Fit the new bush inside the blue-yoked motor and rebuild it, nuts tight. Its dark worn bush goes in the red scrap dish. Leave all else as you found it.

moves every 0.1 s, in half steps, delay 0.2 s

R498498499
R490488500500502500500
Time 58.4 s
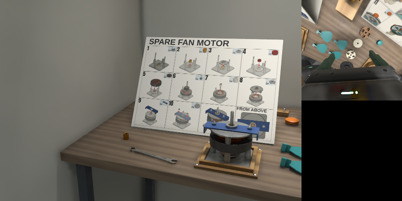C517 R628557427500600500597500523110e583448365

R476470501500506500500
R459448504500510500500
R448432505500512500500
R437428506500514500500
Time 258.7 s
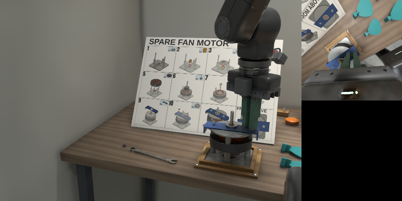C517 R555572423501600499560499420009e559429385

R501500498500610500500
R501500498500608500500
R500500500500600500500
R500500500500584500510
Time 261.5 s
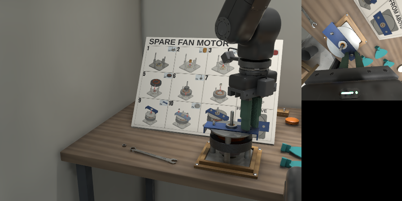C517 R555572423500600500577500563019e559429385

R501500498500390500500
R501498498502390501500
R501498498502390501500
R501498498500390500500
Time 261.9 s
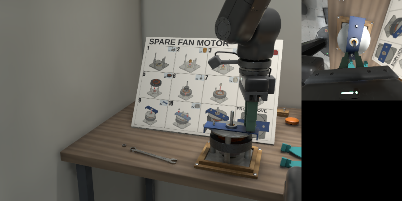C517 R555572423500600500515500599019e559429385

R500500500500390500500
R500500500500390500500
R503500500500400500500
R503498500502416501500
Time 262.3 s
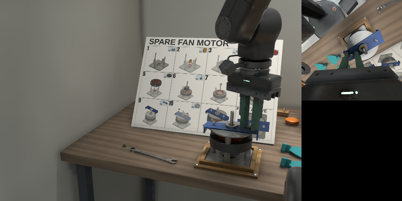C517 R555572423500600500430500571019e559429385

R501498498502450501500
R501500498500482500500
R501500498
R501500498500500500481
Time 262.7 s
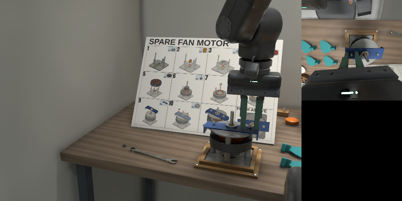C517 R555572423499600500404499529019e559429385

hold
hold
hold
hold
hold
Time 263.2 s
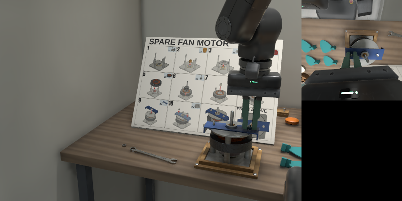C517 R555572423500600500404500527009e559429385

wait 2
R500498500500536500500
R500498500500574500500
R500498500500596500500
R500498500500606500500
R501498498500608500500
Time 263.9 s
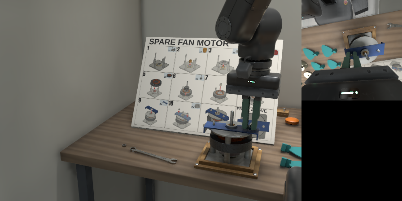C517 R555572423500600500411500545009e559429385

R501498498500610500500
R501498498500610500500
R501498498500610500500
R501498498500610500500
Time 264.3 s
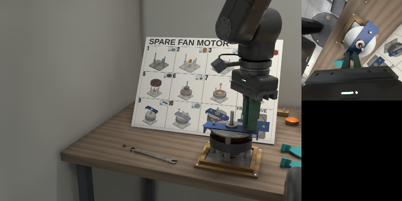C517 R555572423500600500479500598009e559429385

R501498498500610500500
R501498498500610500500
R501498498500610500500
R501498498500612500500
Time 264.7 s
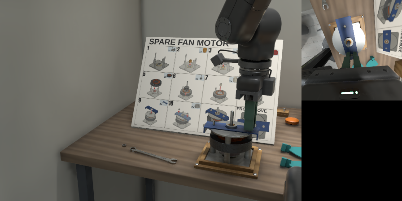C517 R555572423500600500558499581009e559429385

R501498498500612500500
R501498498500610500500
R501498498500610500500
R501498498500610500500
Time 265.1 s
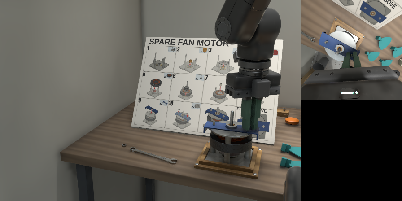C517 R555572423501600500599499511009e559430385

R501498498499610502500
R501498498499610502500
R501498498500610500500
R501498498500610500500
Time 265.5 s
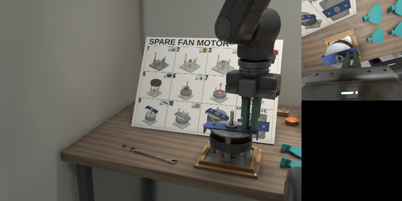C517 R555573423500600500575499434009e559430385

R501498498500610500500
R501498498500610500500
R501498498500608500500
R501498498500600500500
